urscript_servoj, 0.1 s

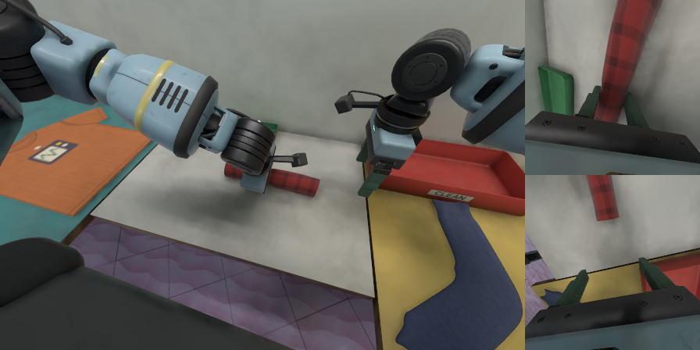R joints 134 26 -92 92 99 -92 -25, 542 -103 112, 0 1 -100, 100 1 0, 90. L joints 146 27 -122 117 65 -63 9, 543 115 31, 50 1 -87, -87 -1 -50, 41. Torso joints 296. Base. Head 17 49. Camera 222 23 413, 63 19 -75, 29 -96 0
servoj([2.3356, 0.4567, -1.5971, 1.6045, 1.7287, -1.6093, -0.4327]) # right
rq_move(46) # right
servoj([2.5471, 0.4738, -2.1324, 2.0453, 1.1351, -1.0993, 0.1517]) # left
rq_move(159) # left
set_torso([0.296])
set_base([0.000, 0.000, 0.0000])
set_head([0.2975, 0.8538])

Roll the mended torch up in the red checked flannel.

servoj([2.5467, 0.4680, -2.1035, 1.9504, 1.3433, -1.0913, -0.0238]) # left
rq_move(181) # left
set_base([0.000, 0.000, -0.0001])
